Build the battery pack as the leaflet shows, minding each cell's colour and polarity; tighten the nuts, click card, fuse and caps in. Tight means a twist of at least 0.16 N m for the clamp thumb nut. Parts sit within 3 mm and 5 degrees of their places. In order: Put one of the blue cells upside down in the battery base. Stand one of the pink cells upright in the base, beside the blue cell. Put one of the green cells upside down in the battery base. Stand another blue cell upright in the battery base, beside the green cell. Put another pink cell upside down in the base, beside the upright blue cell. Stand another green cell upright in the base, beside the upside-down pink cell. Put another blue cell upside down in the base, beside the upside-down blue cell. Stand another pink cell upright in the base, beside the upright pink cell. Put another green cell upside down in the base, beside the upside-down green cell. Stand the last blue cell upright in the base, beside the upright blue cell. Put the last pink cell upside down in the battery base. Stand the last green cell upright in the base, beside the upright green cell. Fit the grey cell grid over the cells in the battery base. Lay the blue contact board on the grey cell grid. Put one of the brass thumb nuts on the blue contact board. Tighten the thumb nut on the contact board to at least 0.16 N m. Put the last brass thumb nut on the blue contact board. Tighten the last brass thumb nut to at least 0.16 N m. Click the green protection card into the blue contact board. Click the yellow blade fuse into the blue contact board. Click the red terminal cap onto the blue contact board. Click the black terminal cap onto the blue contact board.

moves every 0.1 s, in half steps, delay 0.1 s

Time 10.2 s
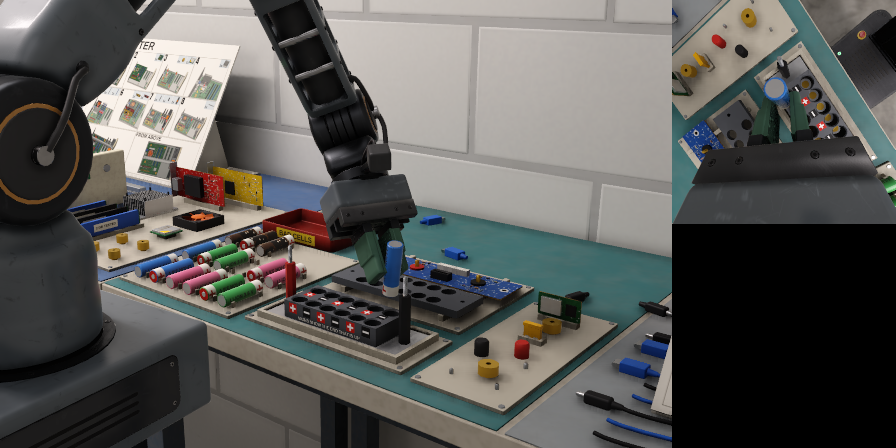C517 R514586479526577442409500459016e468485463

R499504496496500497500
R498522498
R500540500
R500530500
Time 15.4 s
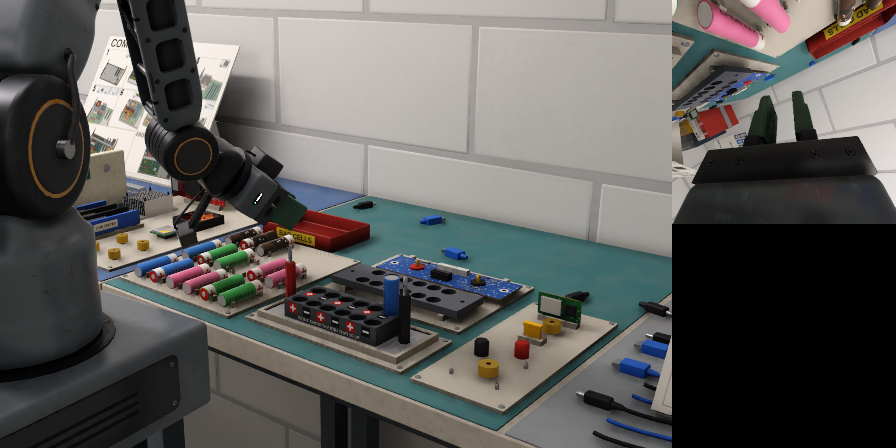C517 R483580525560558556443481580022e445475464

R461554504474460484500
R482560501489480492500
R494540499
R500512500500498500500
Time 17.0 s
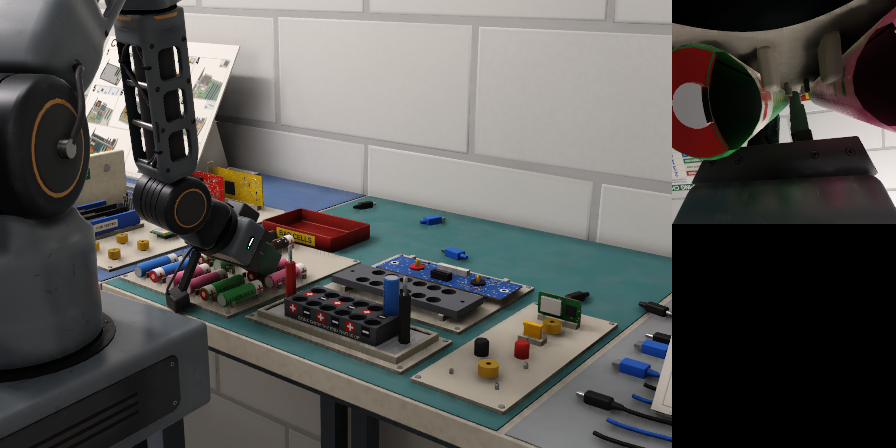C517 R476598526550561561423500564015e445486475

hold
hold
hold
hold
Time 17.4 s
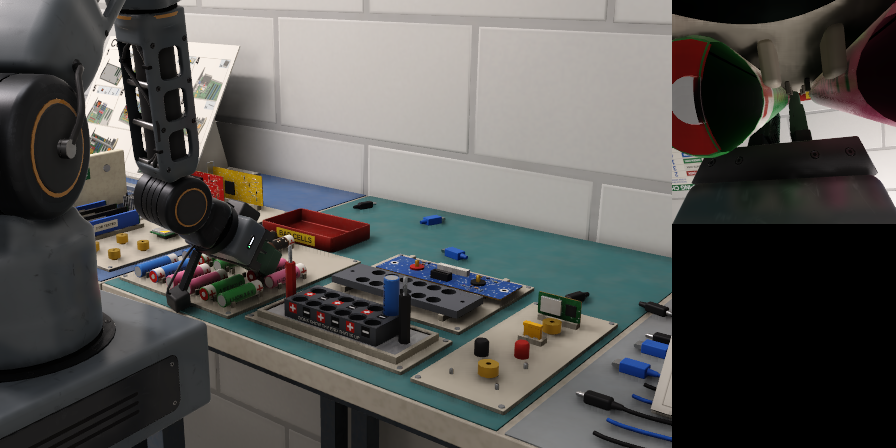C517 R476598526550561561423500564015e445486475

R502466500500502502500
R508434499506508503500
R531424499519530511500
R553436500533552519500
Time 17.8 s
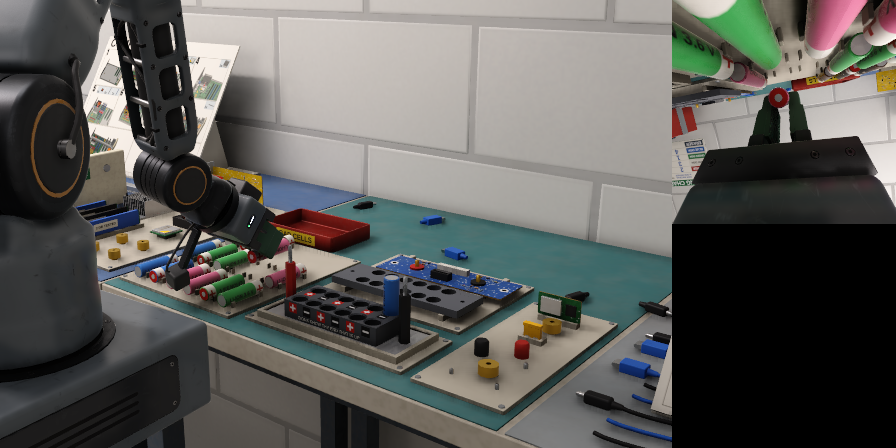C517 R477589525552560560427496568015e445480470

R563450498541562523500
R562462490545566521500
R561468485548566520500
R559470483548566520500
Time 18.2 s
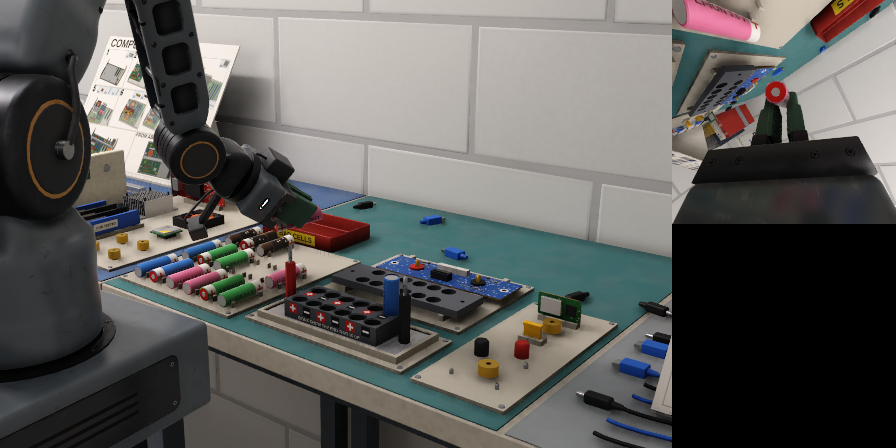C517 R491578524569553550468461586010e446476465

R556472477550564518500
R555472472550564516500
R551474470550564514500
R545476469553564512500
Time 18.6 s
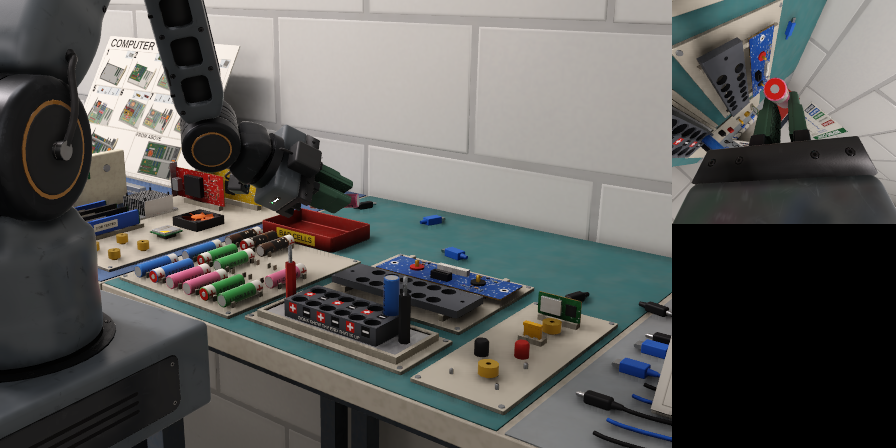C517 R503572519582548532515429568014e448475463

R542478464553564510500
R538480462553562508500
R535482461554562506500
R531482458554564504500
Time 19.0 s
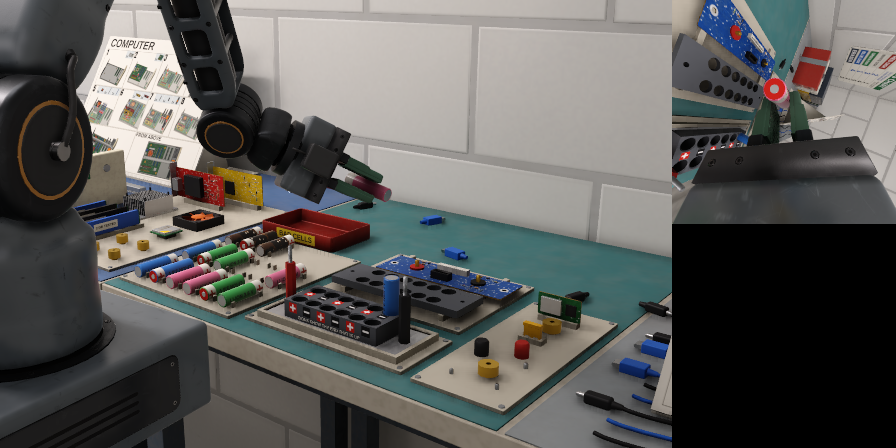C517 R512568511588546510544412519016e450475462

R525484457552564504500
R521486457552564502500
R517488458551564498500
R512492459551564496500
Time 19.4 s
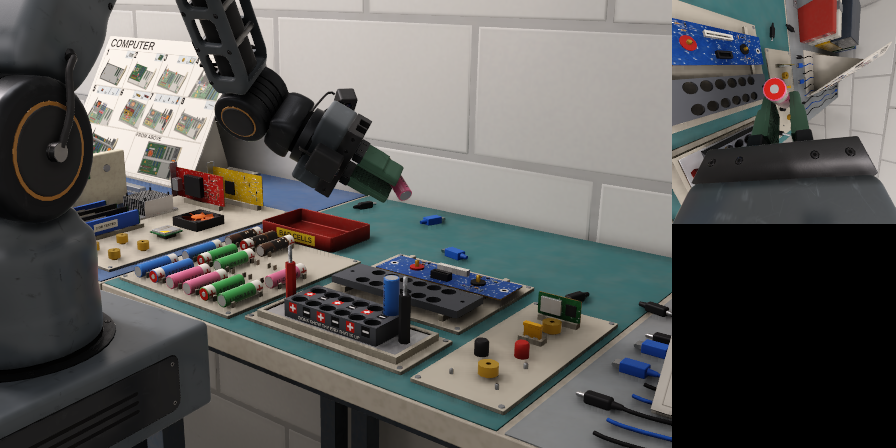C517 R518564501586549486541418461016e452474460

R508492461551566496500
R504492460550568494500
R498494463548568493500
R493496465546568491500
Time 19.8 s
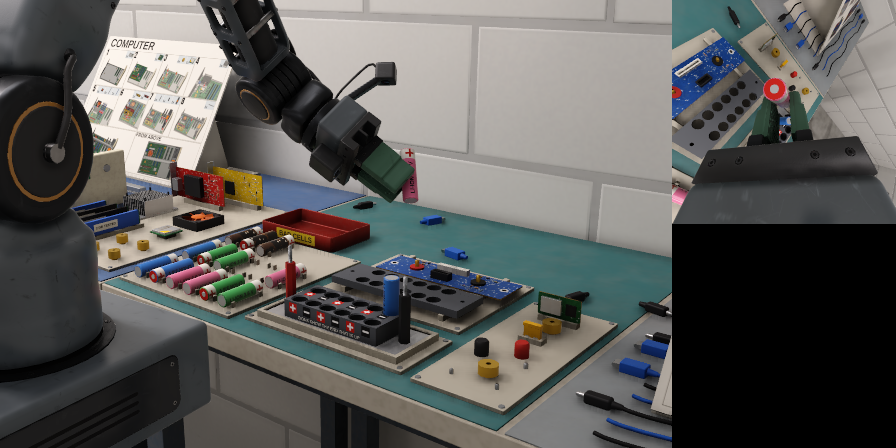C517 R519563492575556465507441420016e454474459

R491496468542570490500
R488498472542570490500
R483498477540570488500
R479496478536574488500
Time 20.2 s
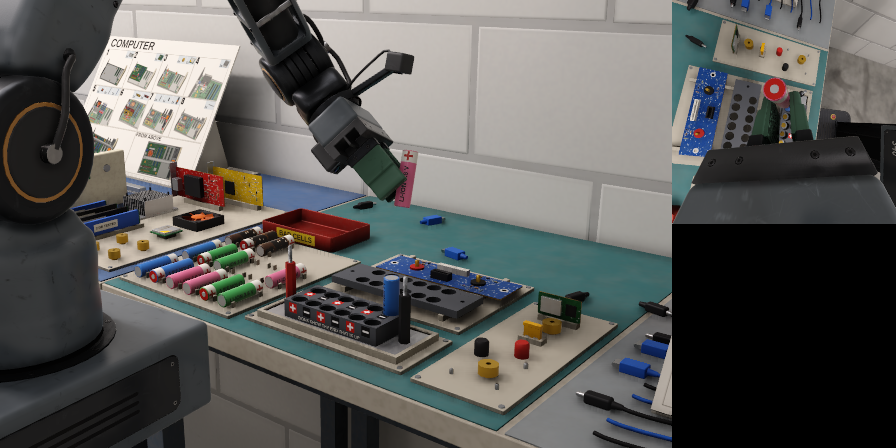C517 R517562485556566450457471414016e456473457

R476498484534574489500
R477504490532572489500
R479536493526560490500
R484570497517544493500
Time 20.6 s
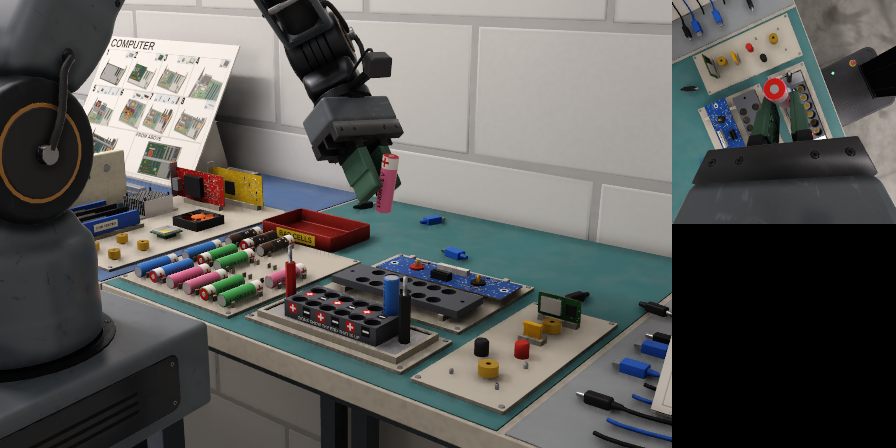C517 R512563482532576444416496446016e458473455

R492586499509524497500
R496582499
R498568500
R500550500
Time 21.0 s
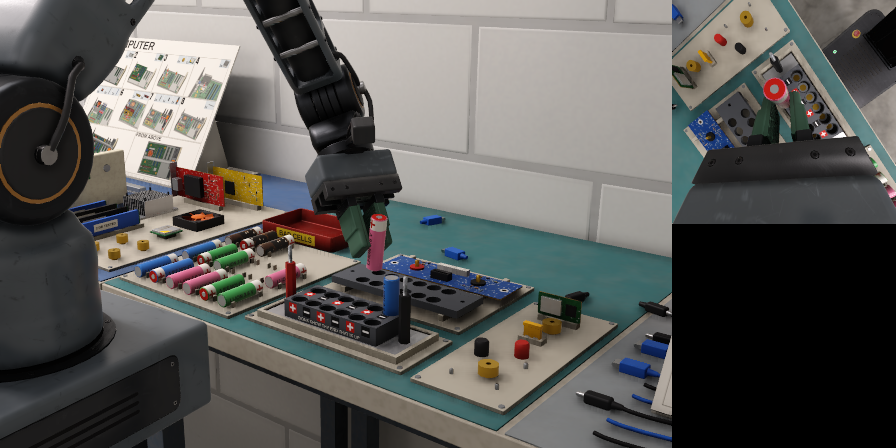C517 R510581482525579444409500459016e464480461

R500526500
R500508500
hold
hold
R502500498490500496500
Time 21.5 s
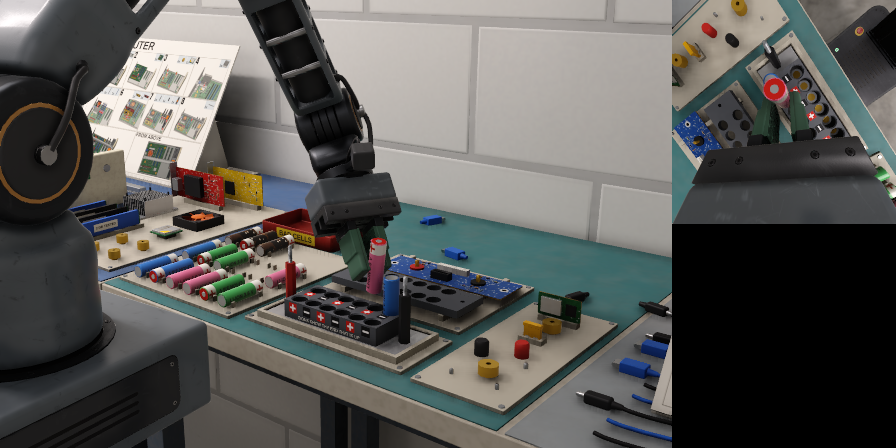C517 R510586482525579444409500459016e465484464

R503504496483500491500
R500524498487500494500
R500542500
R500532500
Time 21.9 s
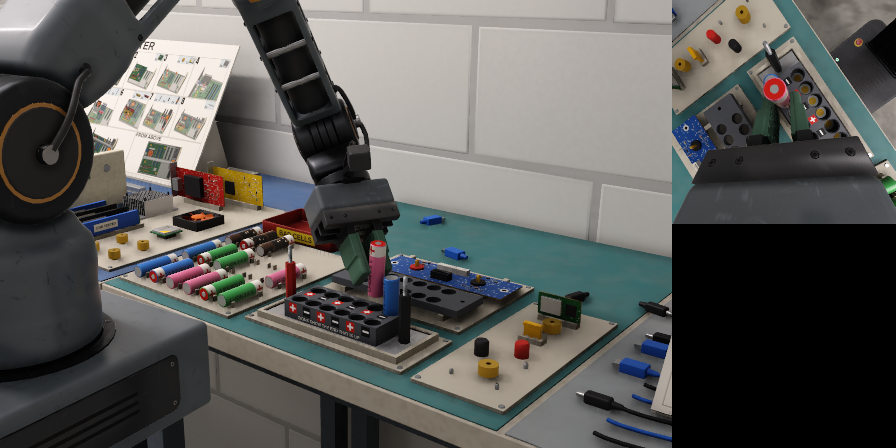C517 R510588482528573438409500459016e466488467

hold
hold
R500500500500500500500
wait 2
R500498500
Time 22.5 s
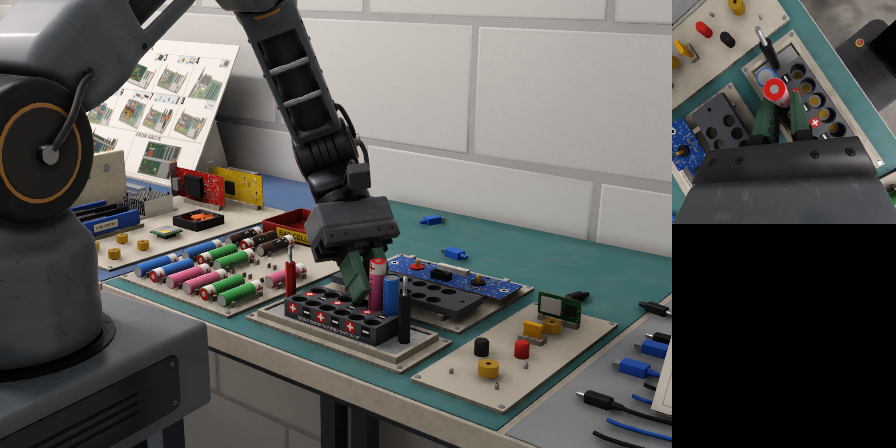C517 R510592482528573437409500459016e467490469

R500498500500500500510
R500498500500500500506
hold
hold
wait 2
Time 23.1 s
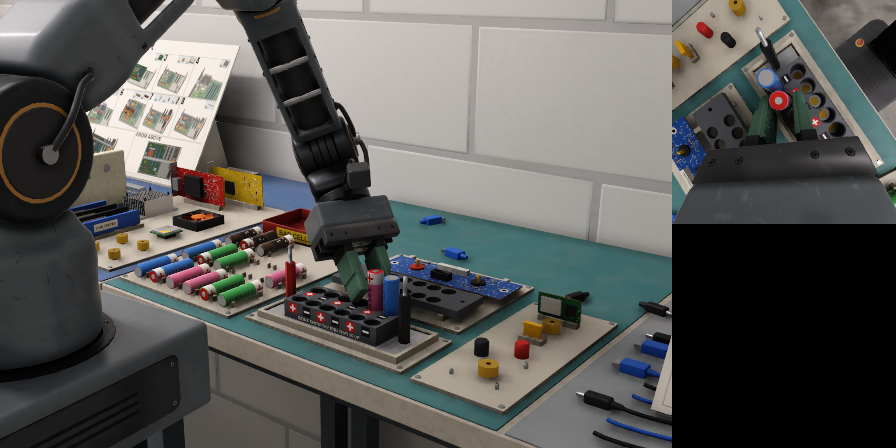C517 R510592482528573437409500459022e467490469

hold
hold
hold
hold
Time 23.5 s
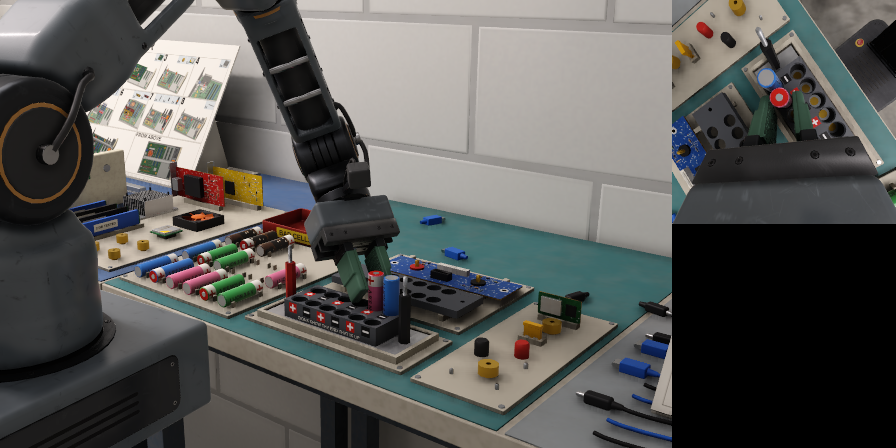C517 R510592482528573437409500459022e467490469

hold
hold
hold
hold
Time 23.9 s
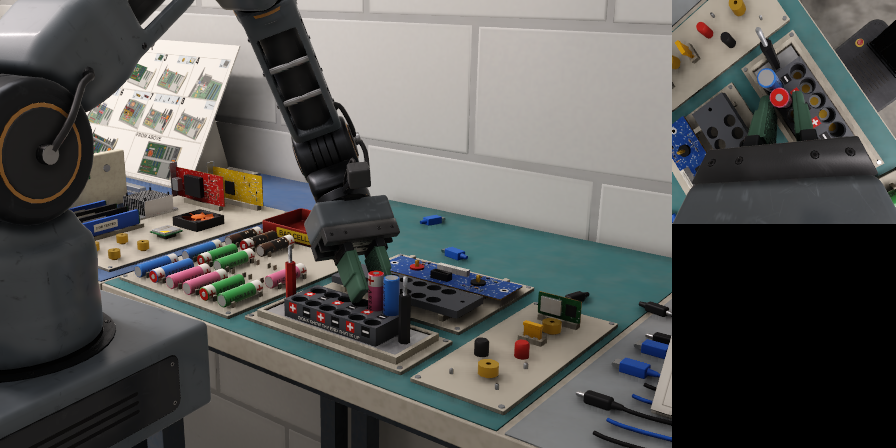C517 R510592482528573437409500459022e467490469

hold
hold
hold
R500474500
R500448500
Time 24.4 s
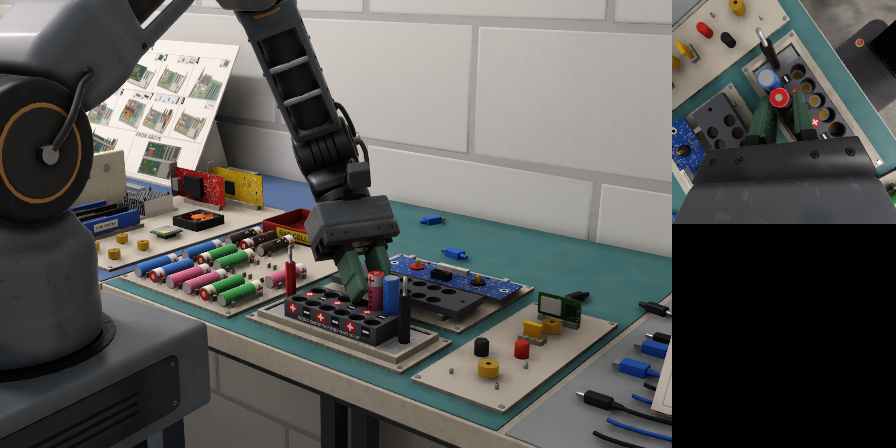C517 R510592482528573437409500459022e467490469

R500434500
R500430502
R493420507504500503500
R481418519511502506500
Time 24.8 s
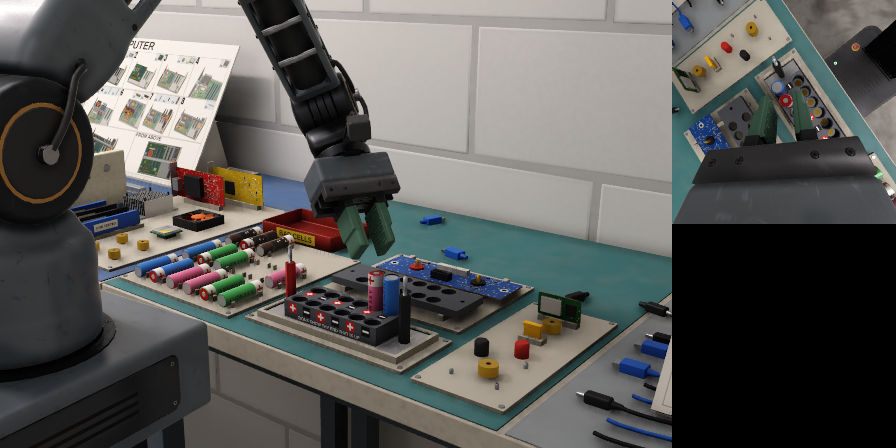C517 R510577482528573438409500459022e464482464

R456446548529502511500
R432484574544500515500
R418518584550502518500
R416536586552506518500
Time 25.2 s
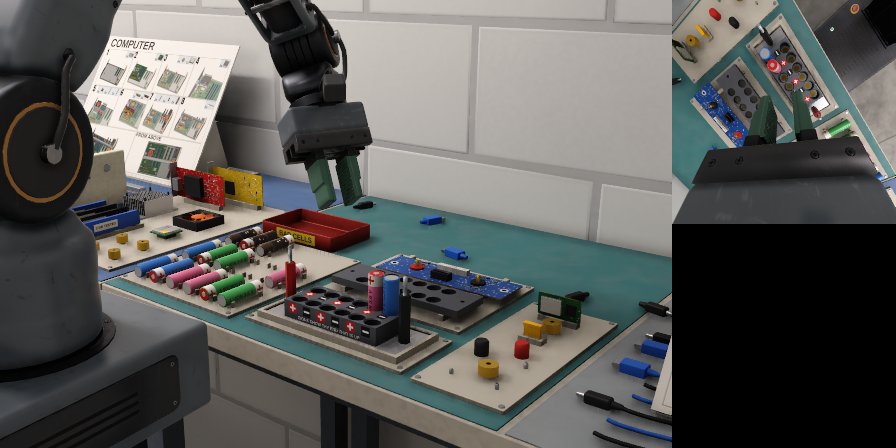C517 R499568494521588458409502459022e456473457

R415544588552512516500
R415542588552516516500
R415538588554520515500
R417532590557526513500
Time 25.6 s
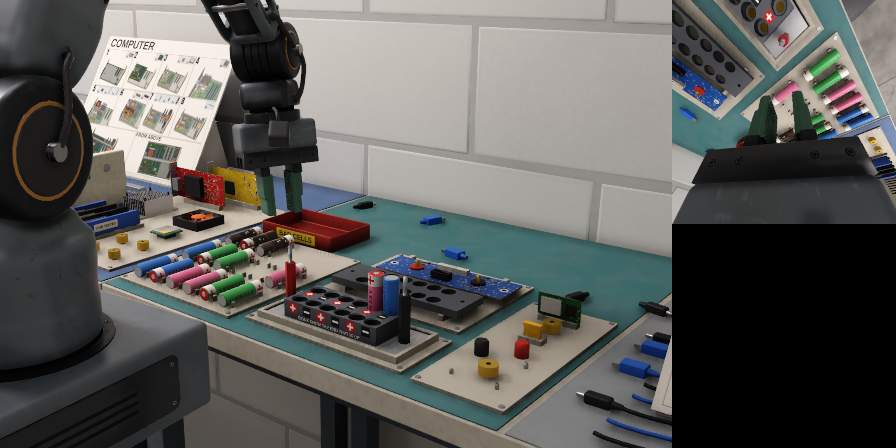C517 R480576513507600494405505469022e451472458

R418522594561534514500
R422512593563542512500
R440502582564552506500
R457494566562558502500
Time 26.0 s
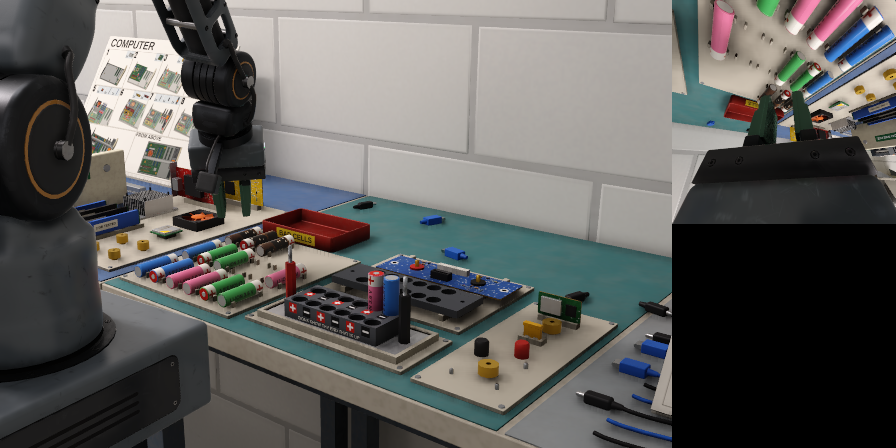C517 R463580533504593537400505499022e446472460

R479488541551556498500
R497488518539552494500
R512504498532554489500
R520534479531556485500
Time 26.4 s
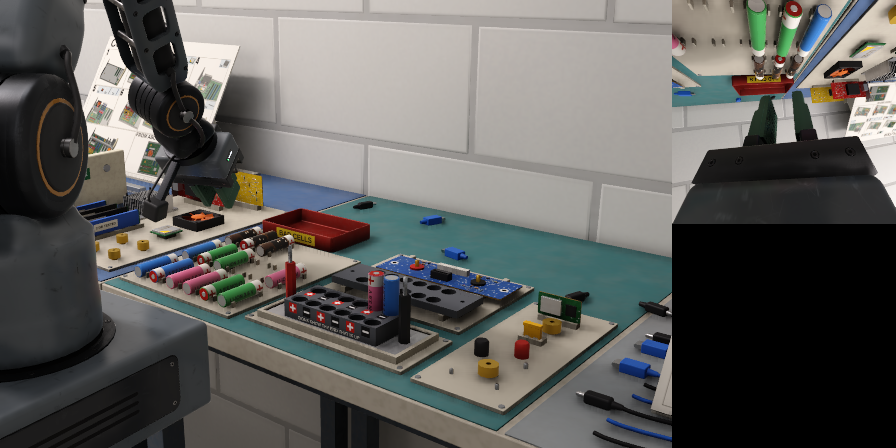C517 R460578541527574562408501540022e439472461

R519558473525546486500
R511568481514524490500
R505556493505508497500
R502528498
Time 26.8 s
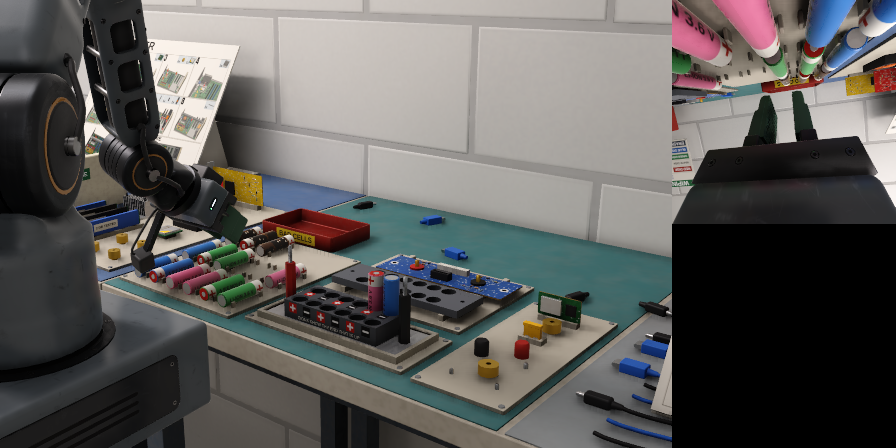C517 R463590536550562561423500563022e435481472

hold
hold
hold
R500514500500502500500
R500528500
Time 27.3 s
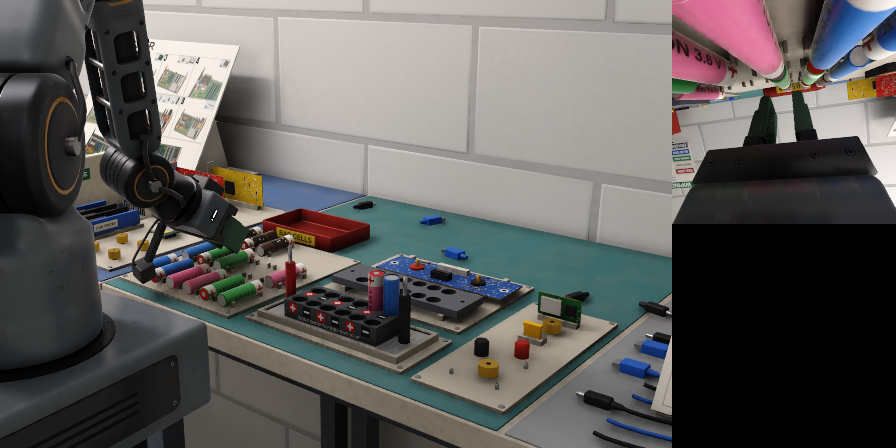C517 R463592536550562561423500563022e436483474

R498528502
R498520500
R500510500
R500504502500500500478
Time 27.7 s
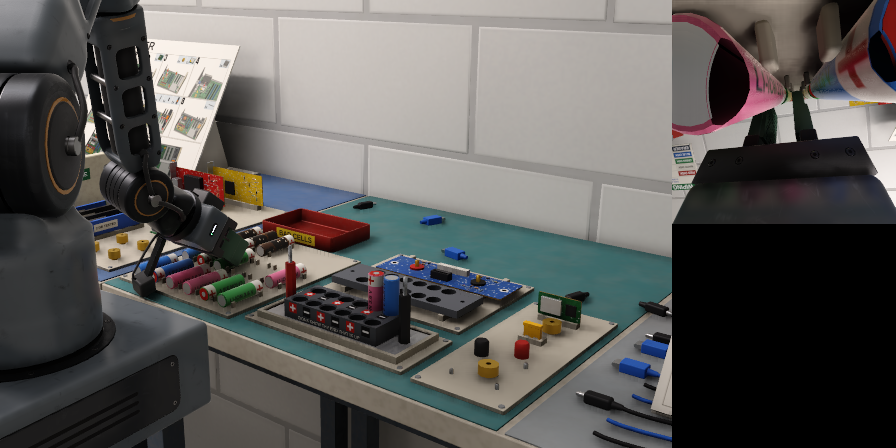C517 R463598536550562561423500564022e435488477

R500500500
R500500498
hold
hold
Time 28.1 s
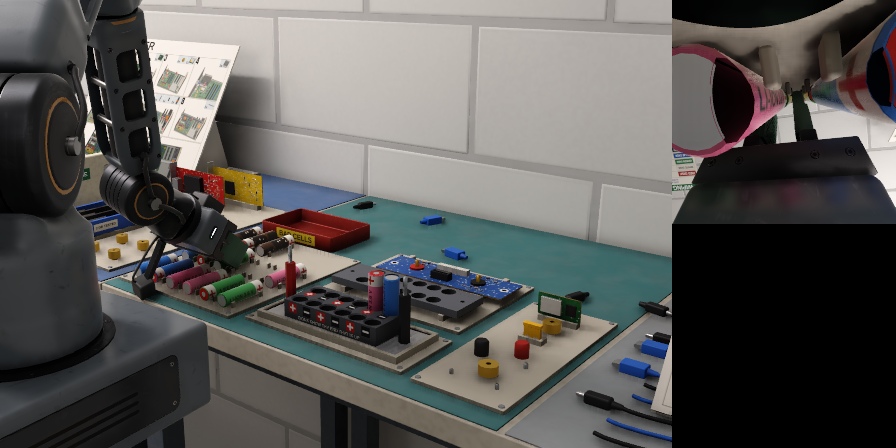C517 R463598537550562561423500564022e435488478

hold
hold
hold
hold
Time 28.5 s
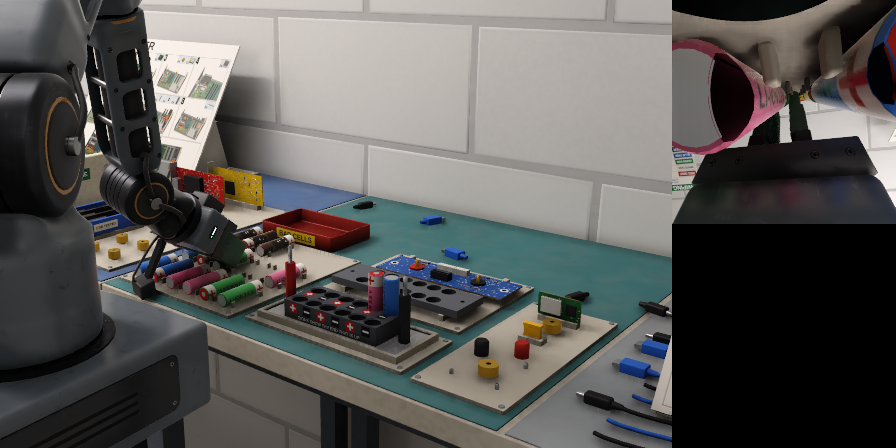C517 R463598537550562561423500564015e435488478

hold
hold
R500464500498500500500
R499430506496494501500
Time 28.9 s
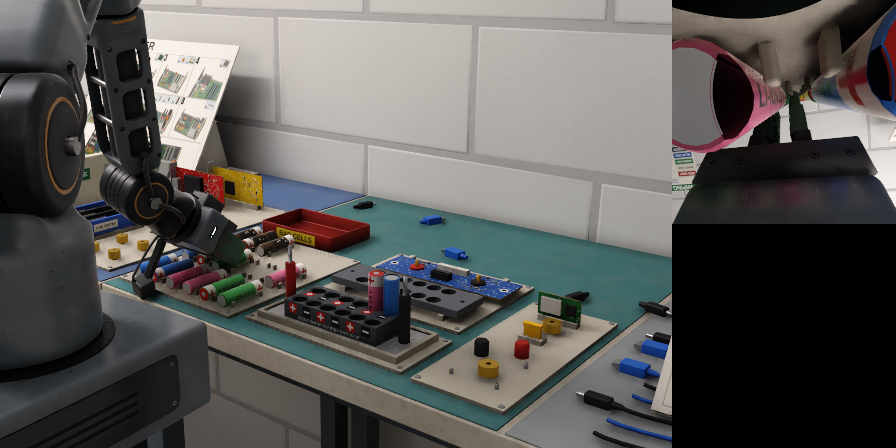C517 R462598537550562561423499564015e435488477

R489426517484472512500
R480444525471452520500
R483474516467446519500
R490504498463446514500
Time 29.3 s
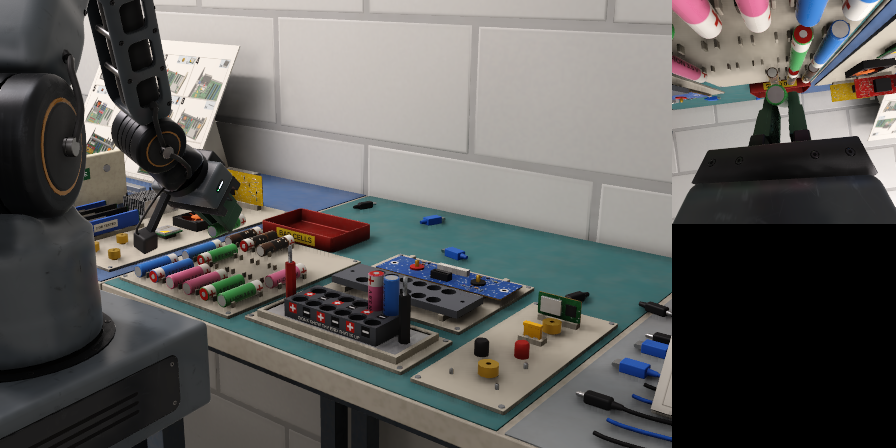C517 R460584540534572560412501548014e438476466

R511518471452444511500
R534520441440440507500
R558510418433444500500
R576500403432452495500
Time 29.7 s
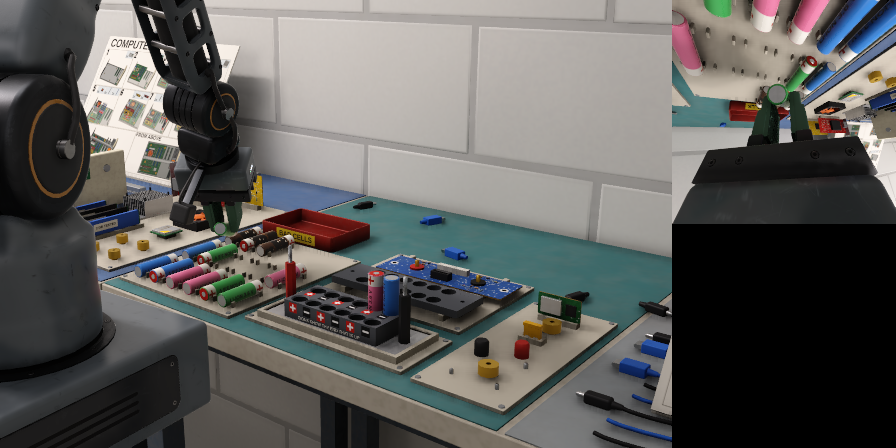C517 R462587533505592538400502506016e446475463

R587488398434464492500
R591476399437472488500
R592466405441478487500
R591458409444482485500
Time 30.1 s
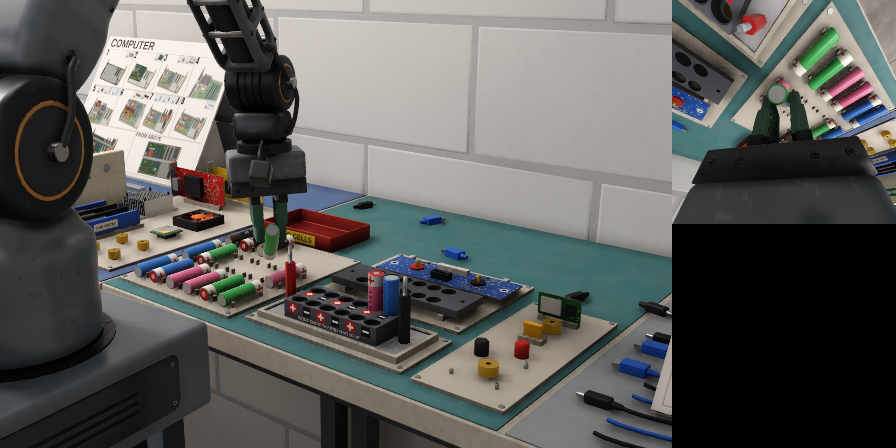C517 R480584512505599491403503475016e453475462

R591466409444488485500
R591484409444492483500
R570516430456494485500
R538550464475496490500
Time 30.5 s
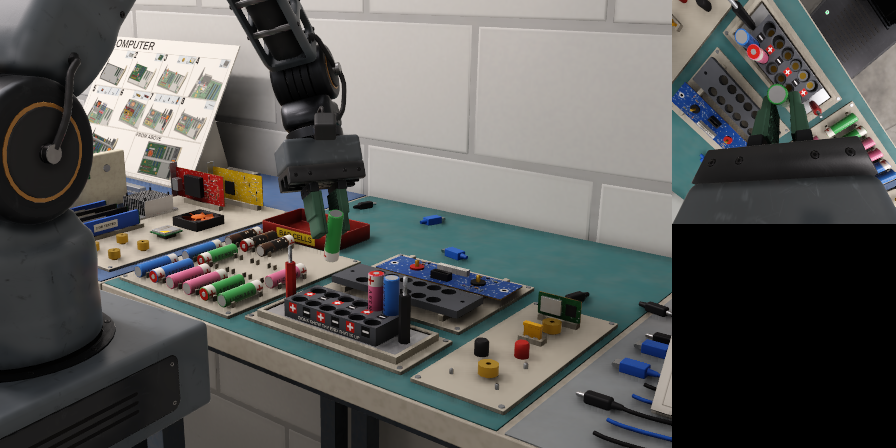C517 R500578491518586452406500465016e460478462

R514550486488498496500
R505526497
hold
hold
